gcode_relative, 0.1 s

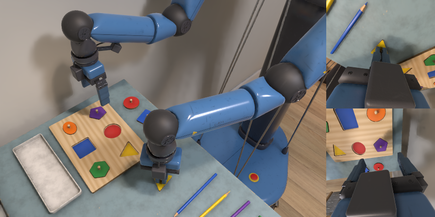R 583 -260 886, 0 0 -100, 0 -100 0, 94. L 590 53 801, 0 0 -100, 65 -76 0, 7. Camera 810 312 1477, -43 -49 -76, -75 66 0

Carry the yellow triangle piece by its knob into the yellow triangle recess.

T2 G91 G1 X0.0 Y0.0 Z7.0 A0.0 B0.0 C0.0 S0.4
